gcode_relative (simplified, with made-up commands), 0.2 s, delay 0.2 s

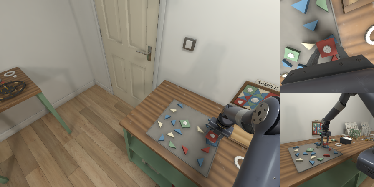R 568 108 63, 1 0 -100, -3 -100 0, 56. Base. Camera 4 207 771, 55 46 -70, 65 -76 0

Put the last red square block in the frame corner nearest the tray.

G91 G1 X39.4 Y-39.7 Z0.3 A-0.1 B0.1 C0.7 S50.7
